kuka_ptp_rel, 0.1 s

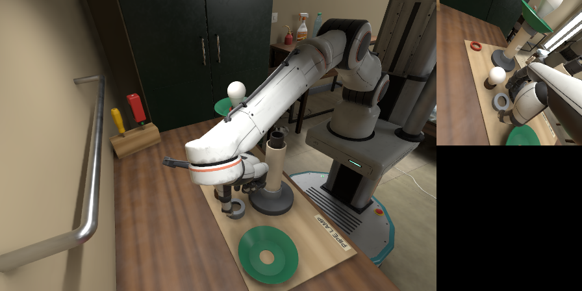R joints -8 50 59 -63 133 108, 648 16 69, -1 0 -100, -85 -52 1, 68, tips 21 22 176, 33 111 178, 9 111 178, -14 57 94, -30 55 84. Torso joints 404. Base. Camera 889 346 555, -42 -69 -59, -83 56 -6

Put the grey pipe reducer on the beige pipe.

PTP_REL {A1 -0.02, A2 0.58, A3 0.50, A4 1.24, A5 -1.78, A6 1.46}
GRIP(67.7)
